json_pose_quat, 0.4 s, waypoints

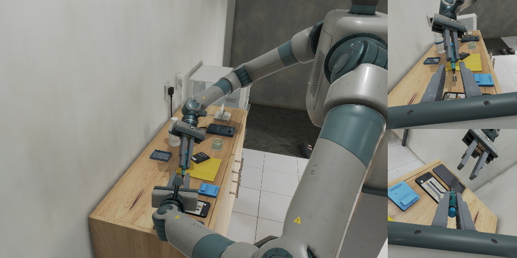R 514 58 118, -14 85 -51, 81 40 44, 14. L 497 157 139, 17 -96 -21, -98 -17 0, 32. Base. Camera 282 878 726, 21 -86 -47, -97 -25 3
{"right": {"position": [0.514, 0.058, 0.118], "rotation": [0.279, -0.367, -0.787, -0.409], "gripper": 0.014}, "left": {"position": [0.497, 0.157, 0.139], "rotation": [0.404, 0.595, -0.500, 0.482], "gripper": 0.032}, "base": [0.000, 0.000, 0.000]}

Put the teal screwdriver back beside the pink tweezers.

{"right": {"position": [0.514, 0.057, 0.119], "gripper": 0.000}, "left": {"position": [0.508, 0.094, 0.110], "rotation": [0.403, 0.593, -0.501, 0.484]}}
